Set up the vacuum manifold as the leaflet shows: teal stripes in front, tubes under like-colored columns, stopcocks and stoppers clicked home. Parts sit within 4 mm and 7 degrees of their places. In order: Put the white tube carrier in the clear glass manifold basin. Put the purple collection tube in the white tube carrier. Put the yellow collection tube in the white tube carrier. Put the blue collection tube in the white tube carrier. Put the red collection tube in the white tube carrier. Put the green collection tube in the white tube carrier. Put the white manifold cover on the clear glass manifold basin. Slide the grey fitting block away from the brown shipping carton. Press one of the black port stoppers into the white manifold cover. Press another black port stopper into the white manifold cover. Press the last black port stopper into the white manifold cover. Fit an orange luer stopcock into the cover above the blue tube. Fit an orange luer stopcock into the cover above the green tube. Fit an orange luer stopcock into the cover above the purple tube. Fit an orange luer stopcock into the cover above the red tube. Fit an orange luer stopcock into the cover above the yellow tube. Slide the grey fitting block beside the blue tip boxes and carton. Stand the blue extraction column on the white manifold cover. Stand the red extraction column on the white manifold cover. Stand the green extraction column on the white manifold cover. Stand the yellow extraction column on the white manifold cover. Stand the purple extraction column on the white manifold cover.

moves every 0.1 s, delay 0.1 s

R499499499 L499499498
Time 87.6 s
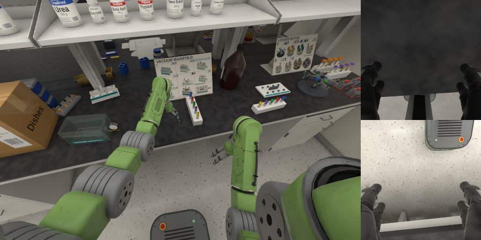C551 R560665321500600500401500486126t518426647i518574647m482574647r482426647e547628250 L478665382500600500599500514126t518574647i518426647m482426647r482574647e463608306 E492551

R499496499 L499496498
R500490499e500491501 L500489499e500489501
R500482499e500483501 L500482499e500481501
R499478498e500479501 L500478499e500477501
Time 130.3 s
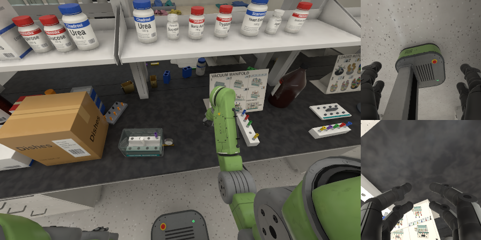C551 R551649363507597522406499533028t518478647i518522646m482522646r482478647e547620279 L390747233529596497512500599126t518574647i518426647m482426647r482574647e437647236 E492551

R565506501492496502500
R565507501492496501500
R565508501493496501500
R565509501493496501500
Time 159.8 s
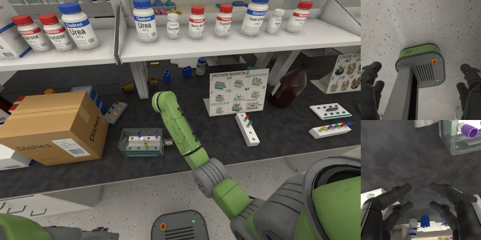C551 R498647374508589544401500517028t518478647i518522647m482522646r482478647e529619284 L390747233529596497512500599126t518574647i518426647m482426647r482574647e438647236 E492551

R569500515496495500500e527498503 Le499499500
R570502514496494500500
R569502514496494500500
R568503514496495500500
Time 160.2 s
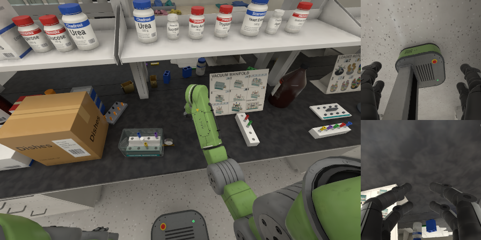C551 R526648380503592539400500508028t518478647i518522647m482522646r482478647e539618286 L390747233529596497512500599126t518574647i518426647m482426647r482574647e437647236 E492551

R568503514496495500500
R568504514496495500500
R568504515497494500500
R568506514497494499500
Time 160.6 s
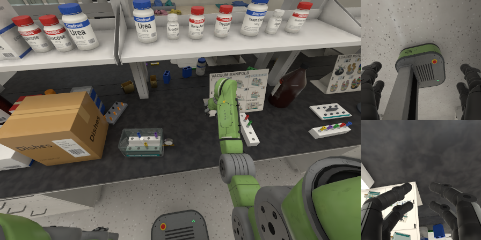C551 R554650386499594534400499500028t518478647i518522647m482522646r482478647e550616292 L390747233529596497512500599126t518574647i518426647m482426647r482574647e437647236 E492551

R568506514497495499500
R568507514497495499500
R568508514497495499500
R566510514497495499500
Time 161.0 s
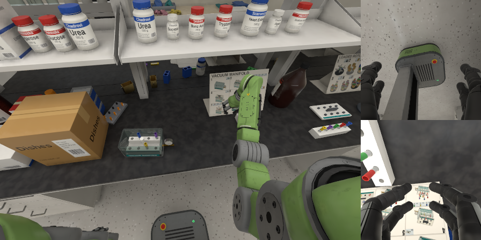C551 R582653392497596528400500492028t518478647i518522647m482522646r482478647e563610302 L389747233529596497512500599126t518574647i518426647m482426647r482574647e437647236 E492551

R565513514497496499500
R558515512498497499500
R547516509
R531513506
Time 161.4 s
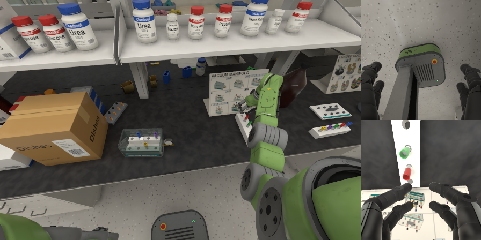C551 R608661398496597524401499487028t518478647i518522647m482522646r482478647e576601312 L389747232529596497512500599126t518574647i518426647m482426647r482574647e437647236 E492551

R513506502
hold
hold
hold
